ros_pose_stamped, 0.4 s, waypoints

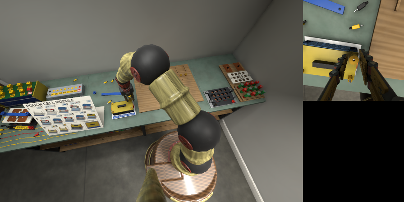R 496 323 98, 0 0 -100, 31 -95 0, 32. Camera 40 190 942, 45 -5 -89, -9 -100 0
pose: {position: {x: 0.4958, y: 0.3227, z: 0.0978}, orientation: {x: -0.988, y: -0.154, z: 0.000, w: 0.002}}
gripper: {position: 0.0317}

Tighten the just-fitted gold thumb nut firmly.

pose: {position: {x: 0.4955, y: 0.3220, z: 0.0976}, orientation: {x: -0.984, y: -0.179, z: 0.002, w: -0.001}}
gripper: {position: 0.0167}
